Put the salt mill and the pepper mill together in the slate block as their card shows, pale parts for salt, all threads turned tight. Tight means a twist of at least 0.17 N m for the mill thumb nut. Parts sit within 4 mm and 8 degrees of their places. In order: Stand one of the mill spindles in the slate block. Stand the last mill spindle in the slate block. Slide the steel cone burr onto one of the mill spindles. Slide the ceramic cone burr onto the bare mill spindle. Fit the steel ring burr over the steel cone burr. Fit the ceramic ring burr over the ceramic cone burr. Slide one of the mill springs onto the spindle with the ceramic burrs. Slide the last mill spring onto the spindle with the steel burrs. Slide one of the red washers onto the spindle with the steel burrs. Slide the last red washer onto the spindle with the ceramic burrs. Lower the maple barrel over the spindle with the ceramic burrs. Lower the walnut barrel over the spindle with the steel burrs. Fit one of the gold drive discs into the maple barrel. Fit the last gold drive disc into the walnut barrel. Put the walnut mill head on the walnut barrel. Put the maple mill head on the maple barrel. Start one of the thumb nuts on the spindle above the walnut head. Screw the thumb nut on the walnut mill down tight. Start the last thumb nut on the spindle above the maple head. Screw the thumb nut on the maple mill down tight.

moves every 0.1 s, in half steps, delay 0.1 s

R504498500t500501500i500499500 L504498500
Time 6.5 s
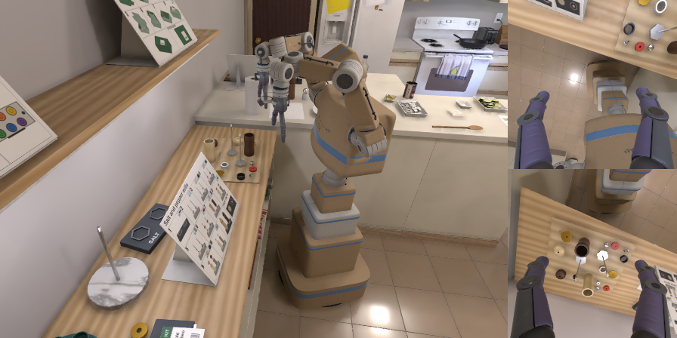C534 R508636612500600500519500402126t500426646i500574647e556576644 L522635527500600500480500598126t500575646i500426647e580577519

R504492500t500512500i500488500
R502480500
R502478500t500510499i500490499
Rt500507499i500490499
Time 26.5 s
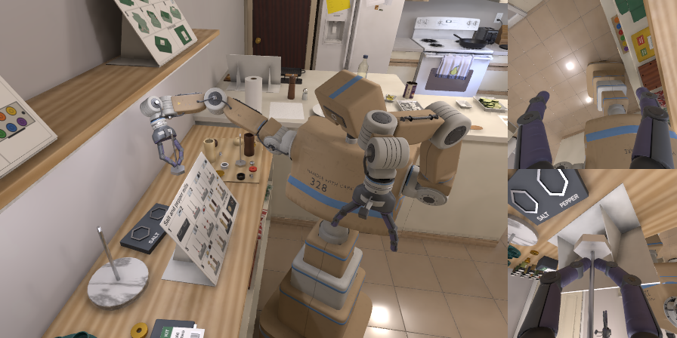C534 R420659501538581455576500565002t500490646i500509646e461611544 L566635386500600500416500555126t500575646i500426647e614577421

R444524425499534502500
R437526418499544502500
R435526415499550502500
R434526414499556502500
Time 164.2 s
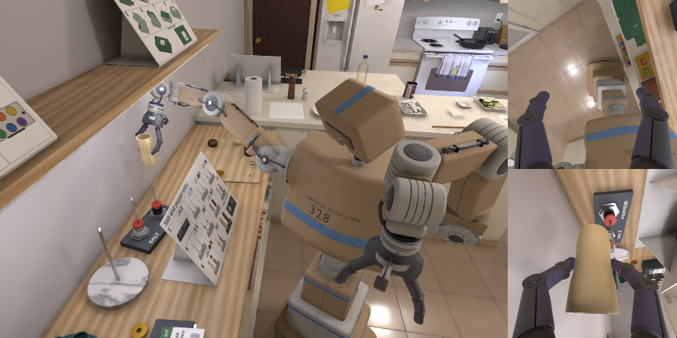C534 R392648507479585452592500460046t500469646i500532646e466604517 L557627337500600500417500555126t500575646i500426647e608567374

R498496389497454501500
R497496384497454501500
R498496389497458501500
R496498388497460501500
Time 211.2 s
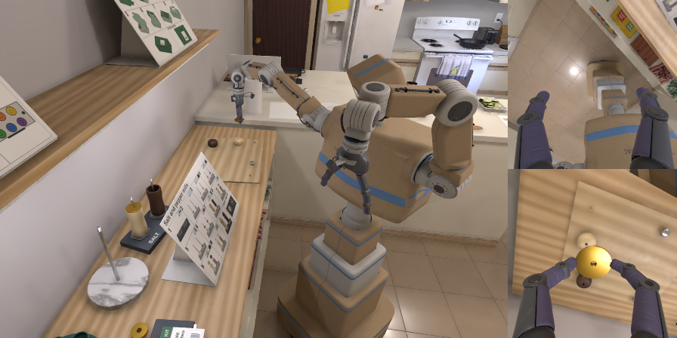C534 R477676643501600500519500402048t500470646i500534646e518600599 L560627414500600500441500580126t500575646i500426647e621567431

hold
hold
hold
hold
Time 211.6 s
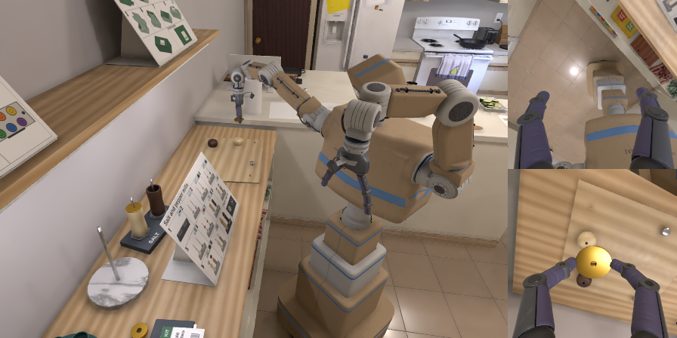C534 R477675643500600500519500402048t500470646i500534646e518600599 L560627414500600500440500580126t500575646i500426647e621567431

R504498500
hold
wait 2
B500499503
B501498511
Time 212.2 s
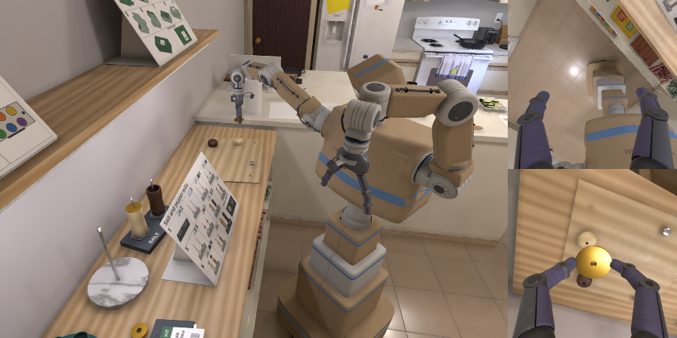C534 R477676643500600500519500402048t500470646i500534646e518601599 L560627414500600500440500580126t500575646i500426647e621567431

B502496523
B504494535
B505492547
B507490558
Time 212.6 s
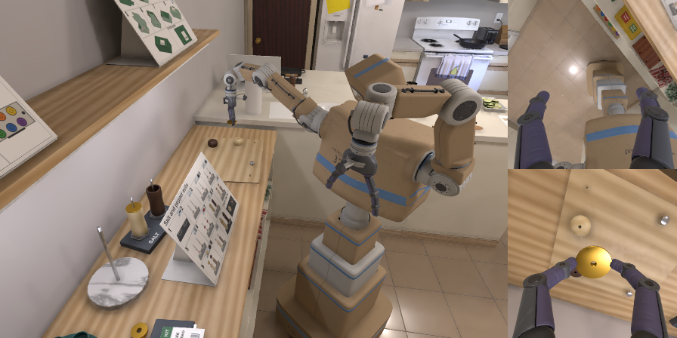C534 R465676633500600500527500404048t500470646i500534646e511601594 L565627411500600500435500576126t500575646i500426647e623567433

B507488565
B508487573
B509487579
B510486581
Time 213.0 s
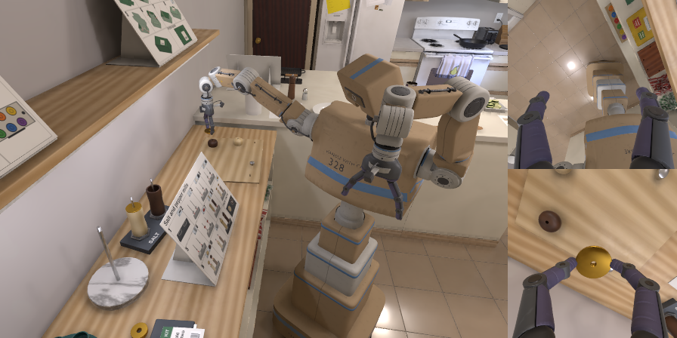C534 R437676605500600500545500411048t500470646i500534646e491601576 L577627406500600500421500562126t500575646i500426647e631567438

B510486582
B510486581
B509487578
B508487574
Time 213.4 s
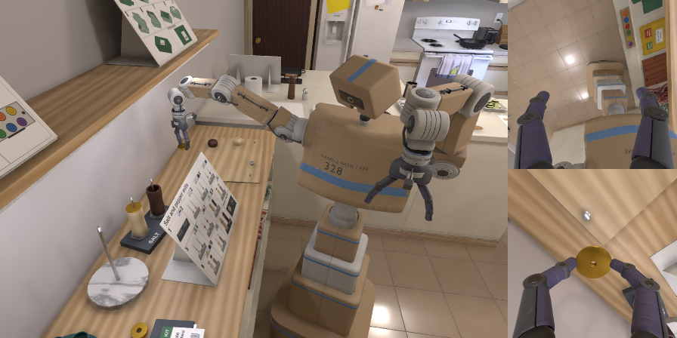C534 R411676563500600501564500423048t500470646i500534646e471601548 L594627402500600500409500542126t500575646i500426647e638567445

B507488566
B506490556
B505492546
B504494534
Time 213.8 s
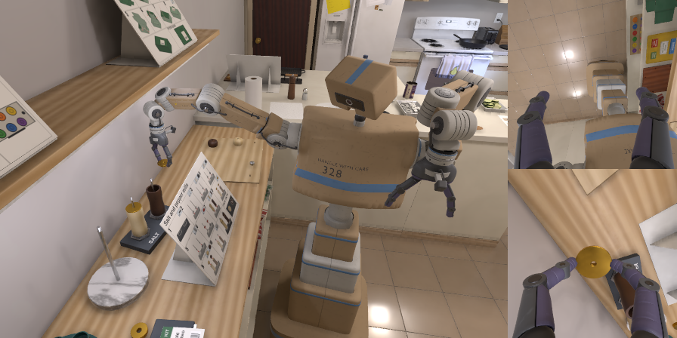C534 R398676528500600501577500436048t500470646i500534646e459601522 L607627402500600500403500525126t500575646i500426647e643567453

B503496521
hold
hold
hold
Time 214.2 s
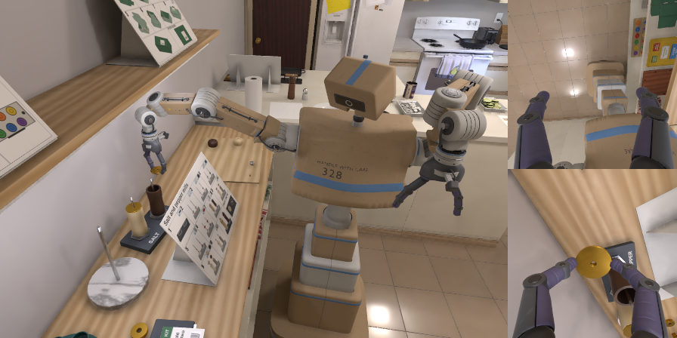C534 R396676518500600501580500440048t500470646i500534646e456601512 L610627402500600500402500520126t500575646i500426647e645567456

hold
hold
R503498500
R503508503e507498496 L503510503e494514497
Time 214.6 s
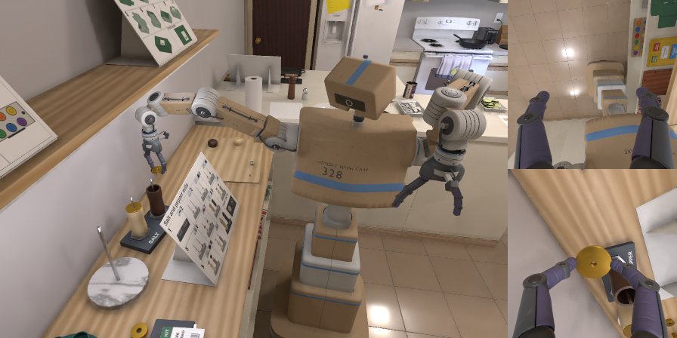C534 R396676518500600500580500440048t500470646i500534646e456601513 L610627402500600500402500520126t500575646i500426647e644567456

R503524503e515500495 L503526503e494530497
R507534501e517510497 L504538501e494542497
R506532500e513516501 L504536501e494540500
R504520501e510512504 L503522503e496526502
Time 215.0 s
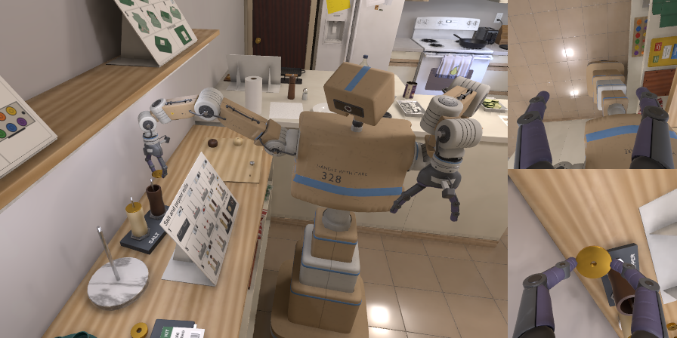C534 R396682518500600500580500440048t500470646i500534646e458601512 L610633402500600500402500520126t500575646i500426647e644572455

Re506504506
hold
hold
hold
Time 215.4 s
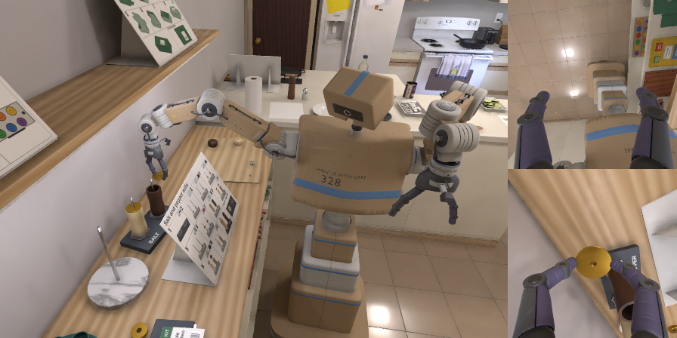C534 R396684518500600500580500440048t500470646i500534646e460602514 L610635402500600500402500520126t500575646i500426647e645575456

hold
R501478501
R503454500
R504424498
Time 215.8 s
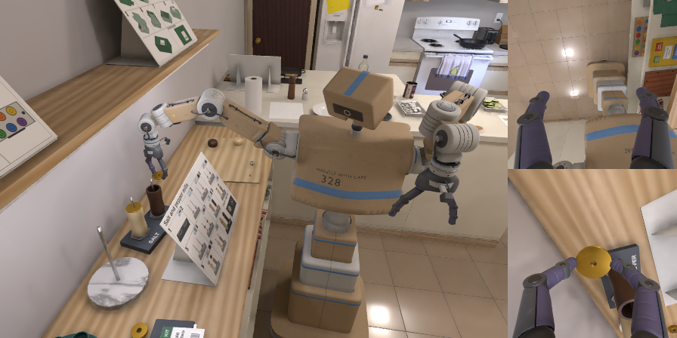C534 R396681518500600500580500440048t500470646i500534646e460601513 L610635402500600500402500520126t500575646i500426647e645575456

R504408493
R501406467
R500418439
R497446411
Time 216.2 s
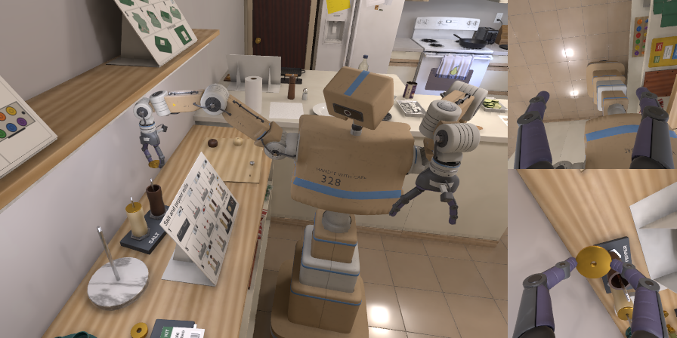C534 R396664513499600500580501440048t500470646i500534646e464597513 L610635402500600500402500520126t500575646i500426647e645575456

R496474397
R496492394
R498498401
R498502424
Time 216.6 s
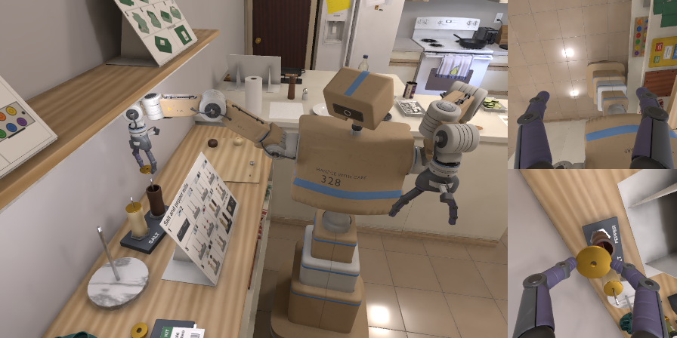C534 R394660493500600501580501440048t500470646i500534646e463599504 L610635402500600500402500520126t500575646i500426647e644575456

R500504448
R502502474
hold
hold
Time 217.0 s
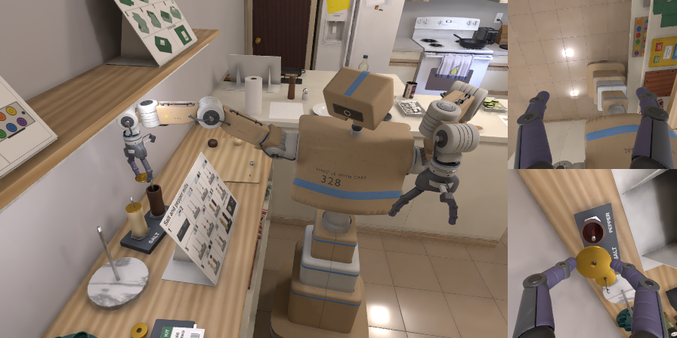C534 R394661483500600501580501440048t500470646i500534646e461603498 L610635402500600500402500520126t500575646i500426647e645575456

hold
hold
hold
R504496498
hold
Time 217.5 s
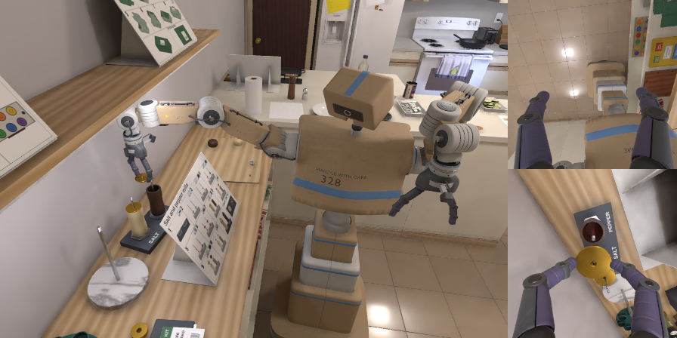C534 R394661483500600500580500440048t500470646i500534646e461603498 L610635402500600500402500520126t500575646i500426647e645575456

hold
R504496501
hold
R504496501
R507498507
R513500515
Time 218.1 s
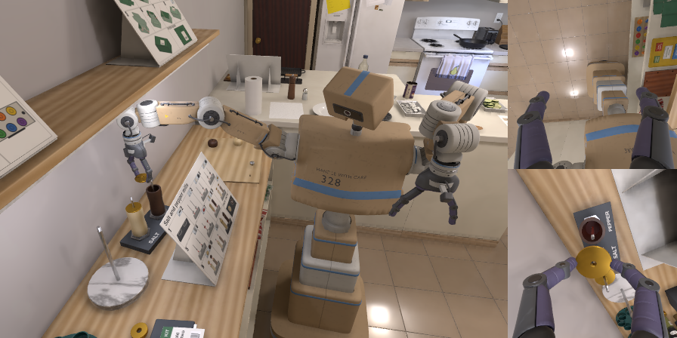C534 R394661482500600500580500440048t500470646i500534646e461603498 L610635402500600500402500520126t500575646i500426647e645575456

R519500524
R522500526
R520502528
R518506525
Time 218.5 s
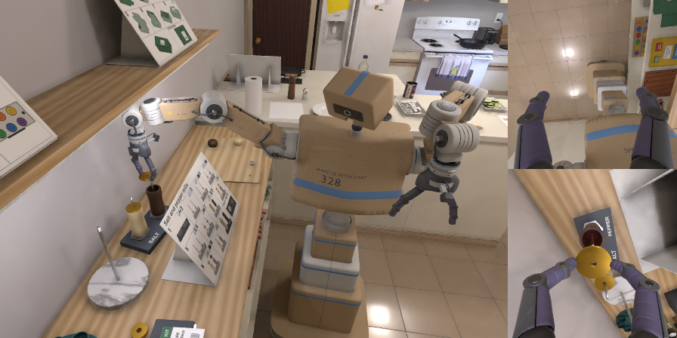C534 R397661487500600500580500440048t500470646i500534646e464598500 L610635402500600500402500520126t500575646i500426647e645575456

R513512518
R510520510
R507528504
R503534503
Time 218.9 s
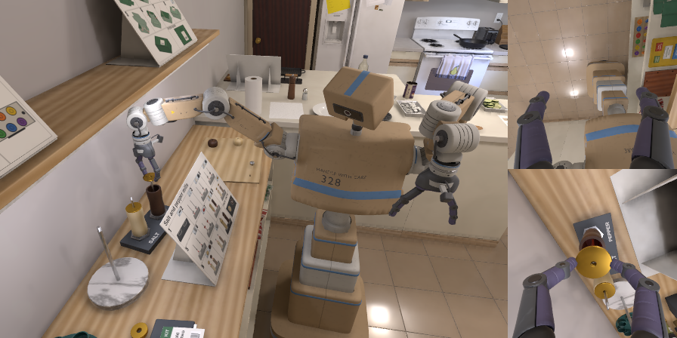C534 R399665489500600500580500440048t500470646i500534646e465595501 L610635402500600500402500520126t500575646i500426647e645575456

R503538503
R503542503
R503536503
R503524503
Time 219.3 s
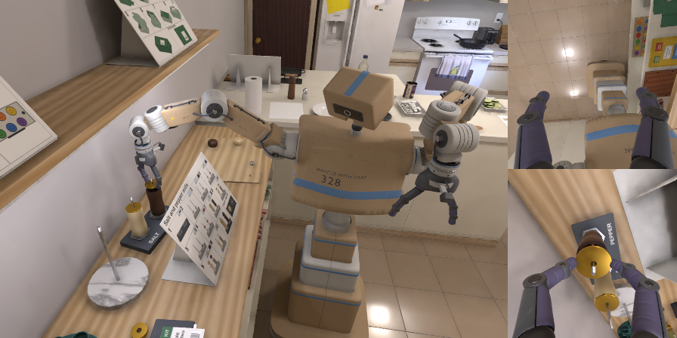C534 R398674490500600500580500440048t500470646i500534646e464597501 L610635402500600500402500520126t500575646i500426647e645575456

R503514503
R503510503
R503508503
hold
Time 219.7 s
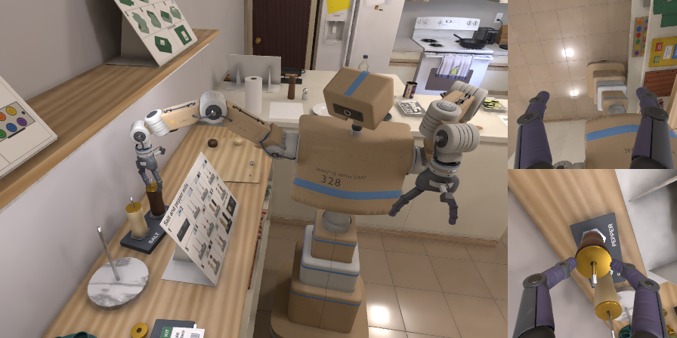C534 R398678490500600500580500440048t500470646i500534646e463599500 L610635402500600500402500520126t500575646i500426647e645575456

hold
Rt500507499i500489498
Rt500502500i500496500
Rt500499500i500501500
R506498503t500497500i500503500
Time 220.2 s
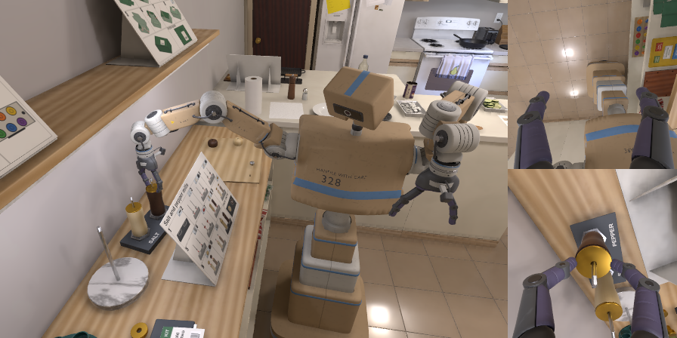C534 R398678490500600500580501440049t500469646i500535647e463599500 L610635402500600500402500520126t500575646i500426647e645575456

R512492511t500495500i500505500
R519484524t500487500i500510500
R529474542i500507500
R538472561499504501500t500494500i500503500
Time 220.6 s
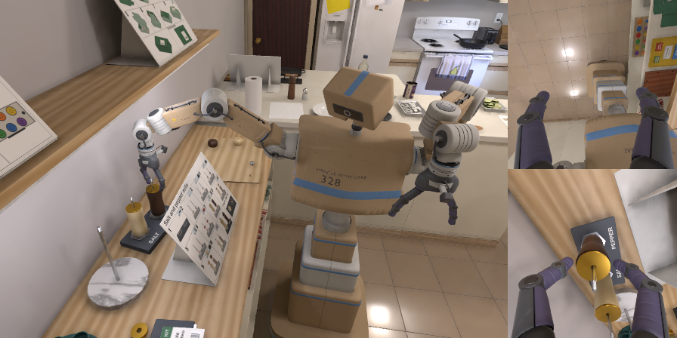C534 R400677493500600500580500440065t500460646i500542647e464597501 L610635402500600500402500520126t500575646i500426647e645575456

R541484587497512503500
R536500604494524503500
R534512612493532504500e518480553
R531516615493538507500
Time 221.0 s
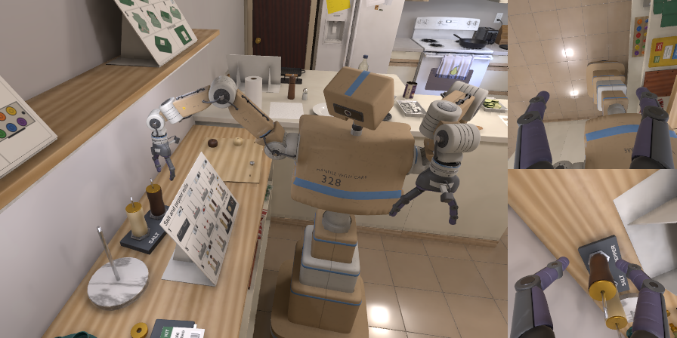C534 R408675510497600497572500431070t500457646i500543647e471589510 L611635402500600500402500520126t500575646i500426647e645575456

R532518614493542510500
R532518614492546511500
R532516614493550513500e524494559
R532518614495552514500e516498535
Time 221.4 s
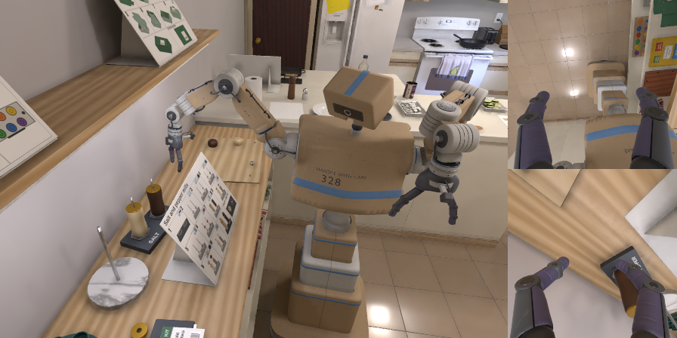C534 R413679534488599493548499412070t500457646i500543647e476585523 L610635402500600500402500520126t500575646i500426647e645575456

R532518611496554516500e509500522
R532516611498556517500e508502524
R532516611499558518500e509504531
R532518608500558517500e508508532
